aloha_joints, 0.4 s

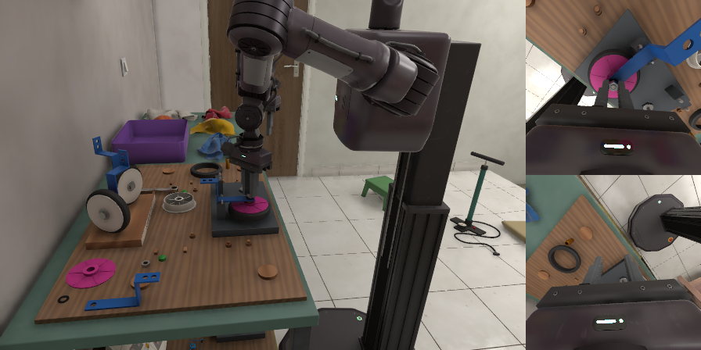R joints 130 69 -123 137 -83 12 92, 335 -261 184, 0 0 -100, -89 45 0, 41. L joints 114 18 -121 119 -60 9 56, 366 51 107, 0 0 -100, 75 -66 0, 16. Torso joints 764. Base. Camera 343 912 531, -1 -92 -40, -100 0 2
[1.981, 0.315, -2.107, 2.077, -1.041, 0.156, 0.978, 0.14, 2.267, 1.202, -2.149, 2.393, -1.452, 0.216, 1.598, 0.37, 0.764, 0.000, 0.000, 0.000]

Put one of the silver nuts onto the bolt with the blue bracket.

[2.069, 0.261, -2.202, 2.089, -0.919, 0.191, 0.158, 0.00, 2.265, 1.204, -2.151, 2.392, -1.451, 0.213, 1.596, 0.37, 0.765, 0.000, 0.000, 0.000]
